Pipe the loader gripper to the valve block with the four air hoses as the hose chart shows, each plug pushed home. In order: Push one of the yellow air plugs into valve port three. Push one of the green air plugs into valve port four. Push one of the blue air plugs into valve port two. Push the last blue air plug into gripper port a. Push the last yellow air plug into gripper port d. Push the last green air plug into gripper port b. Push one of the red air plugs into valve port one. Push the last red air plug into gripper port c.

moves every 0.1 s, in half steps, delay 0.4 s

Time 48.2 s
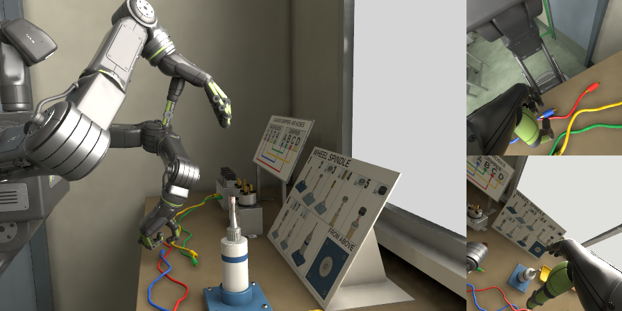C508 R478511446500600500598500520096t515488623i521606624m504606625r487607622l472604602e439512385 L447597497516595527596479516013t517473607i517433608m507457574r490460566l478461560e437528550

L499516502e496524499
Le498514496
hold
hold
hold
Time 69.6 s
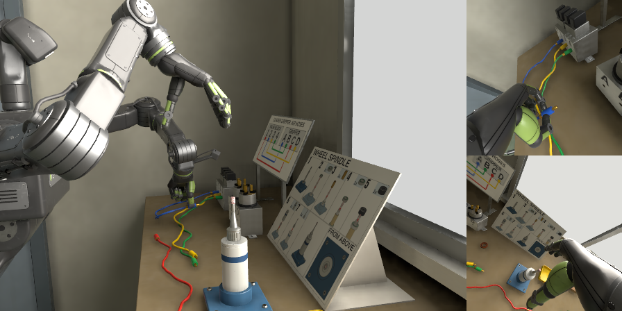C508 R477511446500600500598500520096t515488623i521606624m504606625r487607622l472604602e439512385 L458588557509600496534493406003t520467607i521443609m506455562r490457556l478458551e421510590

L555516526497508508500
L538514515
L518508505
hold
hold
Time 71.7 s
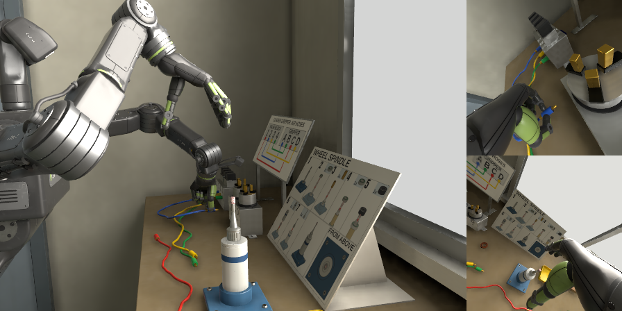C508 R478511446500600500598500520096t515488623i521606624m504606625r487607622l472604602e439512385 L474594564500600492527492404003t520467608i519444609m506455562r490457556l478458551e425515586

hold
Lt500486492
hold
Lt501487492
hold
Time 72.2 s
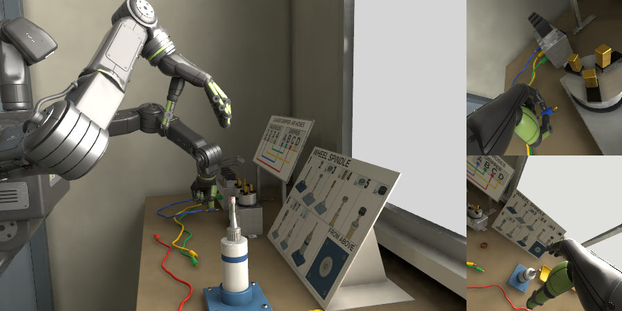C508 R477511446500600500598500520096t515488623i521606624m504606625r487607622l472604602e439512385 L474594564500600492527492404002t519466607i521444610m506455562r490457556l478458551e425515586

L493498500
L475498497505502493500t502487493
L454500492508504486500
L436502487512504476500
L427506485515506472500
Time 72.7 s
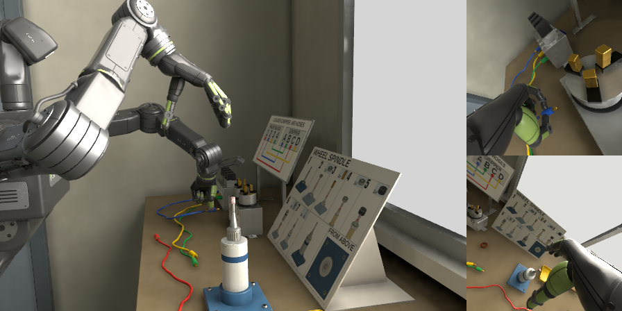C508 R478511446500600500598500520096t515488623i521606624m504606625r487607622l472604602e439512385 L474594564500600492527492404002t518466607i523444610m506455562r490457556l478458551e425515586

L438520488515506476500
L457536492510504483500
L478542497506500492500
L491536499
L497520500
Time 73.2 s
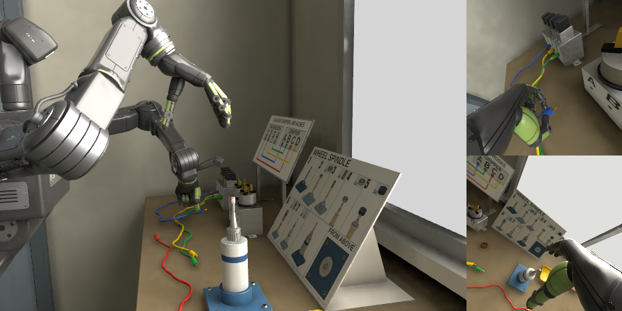C508 R477511446500600500598500520096t515488623i521606624m504606625r487607622l472604602e439512385 L462595561515599500523497403002t518466607i523444610m506455562r490457556l478458551e421513591

hold
hold
Lt503487493i498513491
hold
hold
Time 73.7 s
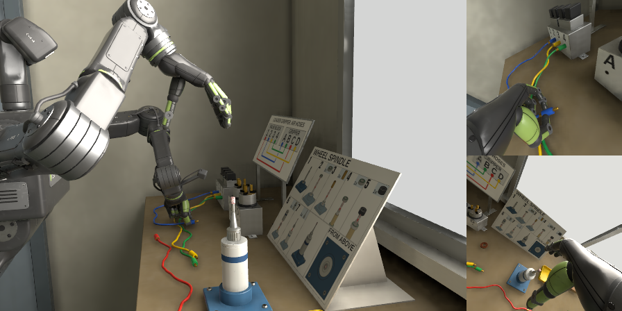C508 R478511446500600500598500520096t515488623i521606624m504606625r487607622l472604602e439512385 L457603560523597505521500402002t518466607i523444610m506455562r490457556l478458551e423518589

Lt503490495
Lt501496498i499504497
Lt500501500i501499500
Lt500503500i501497500
Lt500505500i502495500
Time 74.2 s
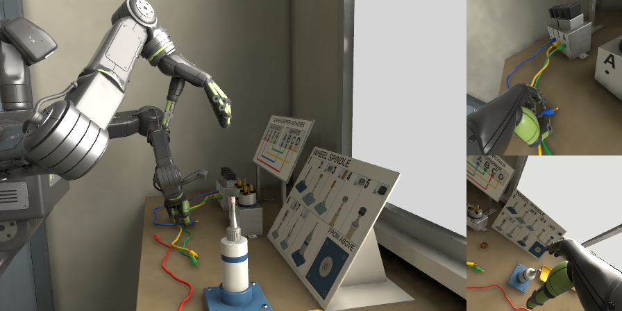C508 R478511446500600500598500520096t515488623i521606624m504606625r487607622l472604602e439512385 L456603560523597505521500402002t518466607i522444610m506455562r490457556l478458551e423518589

Lt499510501i498488499m500501505r500501502l500500502
Lt499507501i498491499m500501506r500502506l501502505
Lt499504500i496495499m500500506r500501504l500501503
Lt500499499i498500499m500500506r500501503l501502505
L498486503498502499500t500497499i498501499m500500505r500502504l500501504
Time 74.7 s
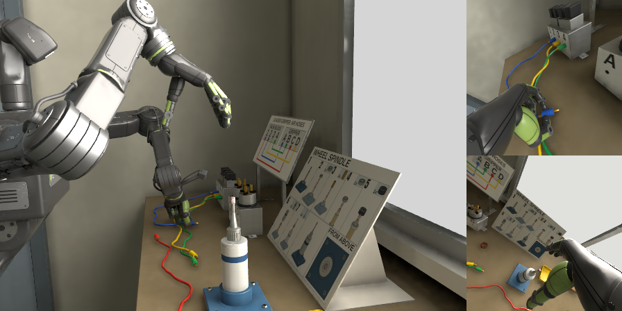C508 R478511446500600500598500520096t515488623i521606624m504606625r487607622l472604602e439512385 L456604560523597505521500402006t518469607i522441610m506455562r490457556l478458551e423518589

L498474503m500501505
L498466503i499500500
L499464502501500498500i499500500r500500502l500500501
L497476500
L497490500r500499501
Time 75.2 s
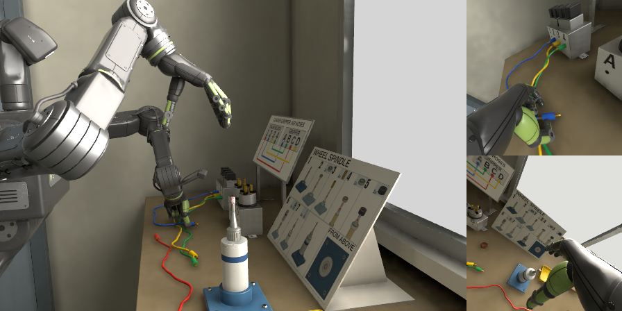C508 R478511446500600500598500520096t515488623i521606624m504606625r487607622l472604602e439512385 L456603560523597505521500402015t517475607i519433608m506456572r490459562l479460557e422518590

Lr500499501
hold
hold
L498498499497506500500
L499498494496516499500
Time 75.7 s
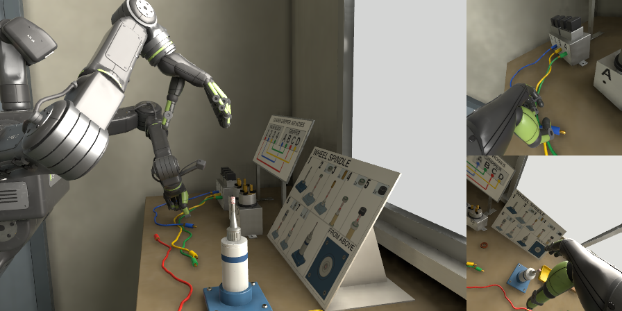C508 R477511446500600500598500520096t515488623i521606624m504606625r487607622l472604602e439512385 L456596560524597505520500402013t517473607i517433608m506457574r490460565l478461559e421514591

L499498494496524499500
L499500492494528501500e490488510
L499500492492530501500
L499500492492532501500
L499500492493532500500
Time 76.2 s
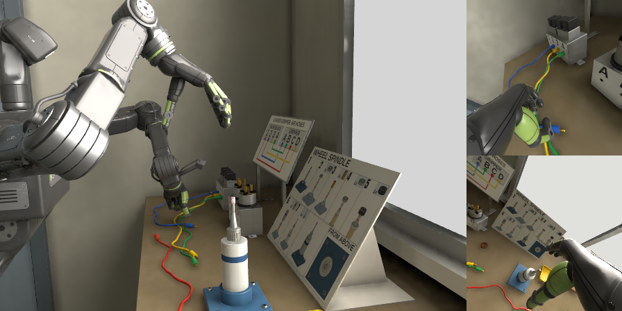C508 R478511446500600500598500520096t515488623i521606624m504606625r487607622l472604602e439512385 L457596560524597502515498401013t517473607i517433608m506457574r490460566l478461559e420514592

L501498491493530500500
L501498491493530500500
L500500490493530500500
L499500492494526501500
L498498496496518499500
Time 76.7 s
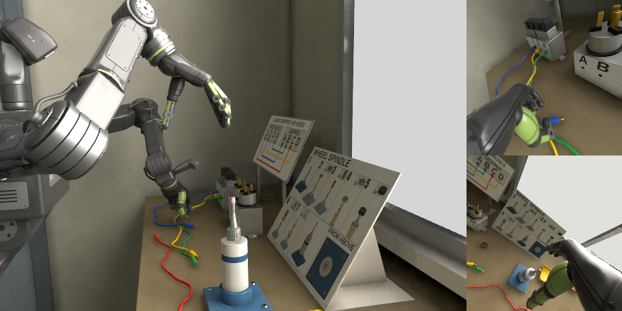C508 R477511446500600500598500520096t515488623i521606624m504606625r487607622l472604602e439512385 L457597557522597489487492401013t517473607i517433608m506457574r490460566l478461559e416511596

L498498499498510499500
hold
hold
L497506498
L493514495
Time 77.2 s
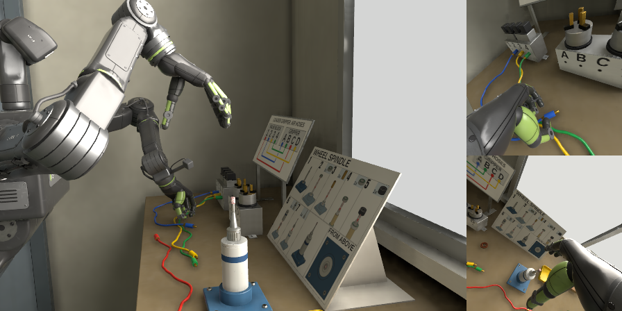C508 R477511446500600500598500520096t515488623i521606624m504606625r487607622l472604602e439512385 L457597554518596479464486408013t517473607i517433608m506457574r490460566l478461559e412511601

L493524495
L495528497499498502500
L497524498
L497518500498500499500
L497508500
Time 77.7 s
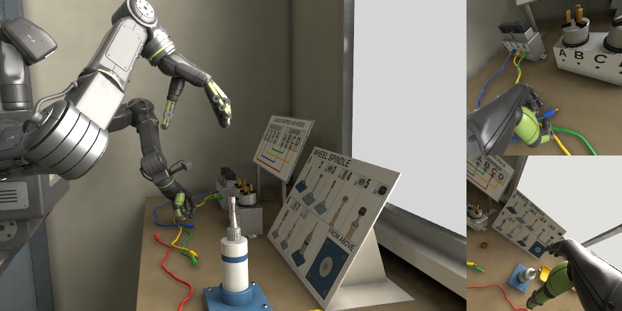C508 R477511446500600500598500520096t515488623i521606624m504606625r487607622l472604602e439512385 L457599553517596478462486408013t517473607i517433608m506457574r490460566l478461559e412512601

hold
hold
hold
hold
Lt500495500i500505500
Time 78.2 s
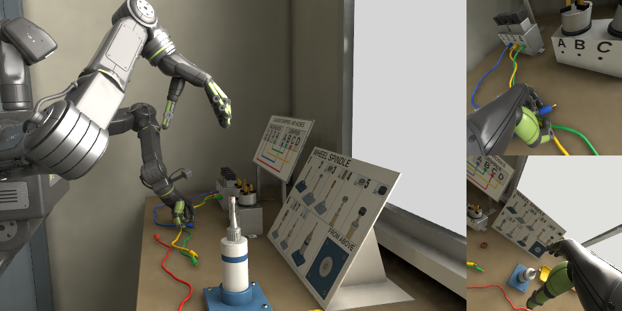C508 R478511446500600500598500520096t515488623i521606624m504606625r487607622l472604602e439512385 L456604553517596478463486408013t517473607i517433608m506457574r490460566l478461559e414516600

hold
Li501505500
Li501505500
Li501505500
Lt500498500i500505500
Lt500497500i500505500
Lt500499499i500502499
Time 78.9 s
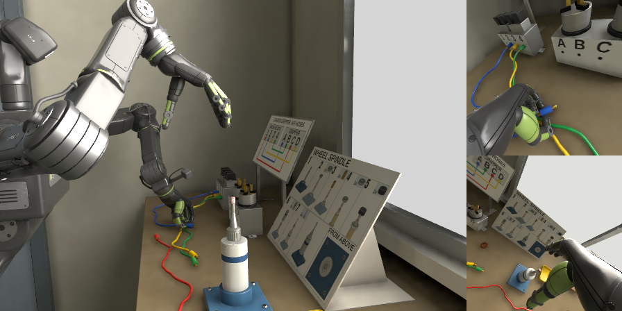C508 R477511446500600500598500520096t515488623i521606624m504606625r487607622l472604602e439512385 L456604553517596478463485408006t517469607i518438608m506457574r490460566l478461559e414516600

Lt501494496i502507496m500500498r500500498l500500499
Lt501489494i502511493m500500497r500500497l501500497
L499496502t501487494i502512493m500500497
L502476501500498500500i502511494m500500497r500500497e500480497
L506452502502494501500m500500497r500500497l500500498
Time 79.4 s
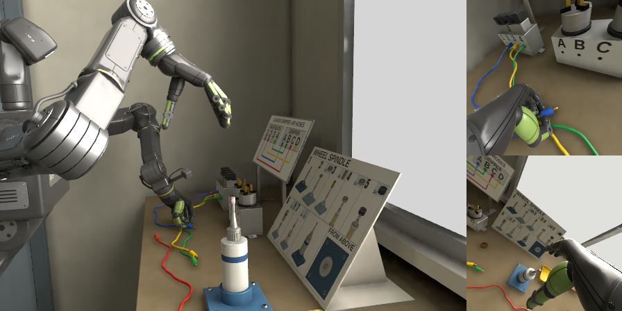C508 R477511446500600500598500520096t515488623i521606624m504606625r487607622l472604602e439512385 L456604553517596478463486408003t517468607i518442608m506457574r490460566l478461559e414515600

L521436508503484502500m500500497l500500498
L536432515503472502500m500500497r500500497l500500498
L543444518503466502500m500500497l500499498
L539462518505464503500m500500497r499500497l500499498
L535480517505464503500
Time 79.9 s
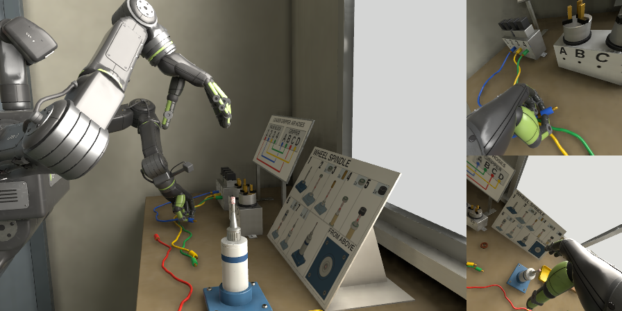C508 R477511446500600500598500520096t515488623i521606624m504606625r487607622l472604602e439512385 L458598553518596479466486407001t517466606i518443608m506456569r491460561l479460556e414512600

L530490516503464502500m500500497r500499498l500499498
L529494518506464502500
L529496518506466502500
L530508516503472502500m500499499r499499499l500499499
L531522519502478501500
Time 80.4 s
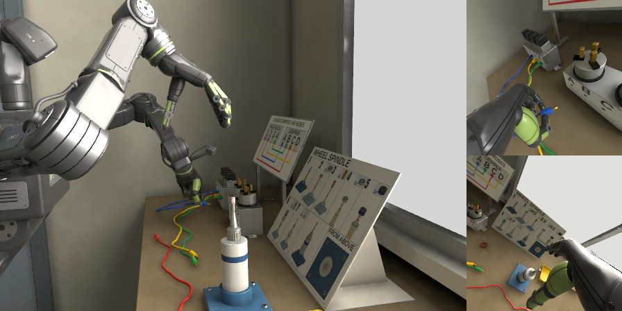C508 R478511446500600500598500520096t515488623i521606624m504606625r487607622l472604602e439512385 L469587558520597489498489401001t517466606i519443608m506456565r490460558l479459553e417506594

L527534517503488500500
L522534513m500499500r500498499
L511522508
hold
L497498500
